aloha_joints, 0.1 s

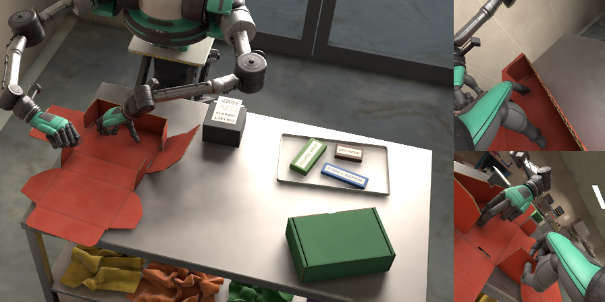R joints 87 40 -74 65 133 -62 -84, 633 -112 59, 21 37 -90, -3 93 38, 5, tips 17 31 106, 18 59 108, 6 44 74, -10 41 66, -21 39 60. L joints 95 33 -88 91 109 -62 -43, 497 -7 21, 0 3 -100, 9 100 3, 96, tips 15 12 123, 24 -104 125, 6 -106 125, -10 -40 66, -22 -39 59. Torso joints 201. Base. Camera 1795 602 1474, -67 -14 -73, -25 97 5
[1.667, 0.570, -1.537, 1.585, 1.907, -1.082, -0.754, 1.00, 0.015, 0.012, 0.123, 0.024, -0.104, 0.125, 0.006, -0.106, 0.125, -0.010, -0.040, 0.066, -0.022, -0.039, 0.059, 1.512, 0.697, -1.298, 1.140, 2.314, -1.090, -1.466, 0.05, 0.017, 0.031, 0.106, 0.018, 0.059, 0.108, 0.006, 0.044, 0.074, -0.010, 0.041, 0.066, -0.021, 0.039, 0.060, 0.201, 0.000, 0.000, 0.000]

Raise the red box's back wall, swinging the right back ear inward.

[1.650, 0.567, -1.541, 1.582, 1.893, -1.067, -0.763, 1.00, 0.015, 0.012, 0.124, 0.024, -0.106, 0.125, 0.006, -0.107, 0.125, -0.009, -0.040, 0.066, -0.021, -0.039, 0.059, 1.508, 0.715, -1.298, 1.152, 2.301, -1.064, -1.450, 0.00, 0.018, 0.034, 0.106, 0.019, 0.054, 0.108, 0.006, 0.044, 0.074, -0.010, 0.041, 0.066, -0.021, 0.039, 0.060, 0.201, 0.000, 0.000, 0.000]
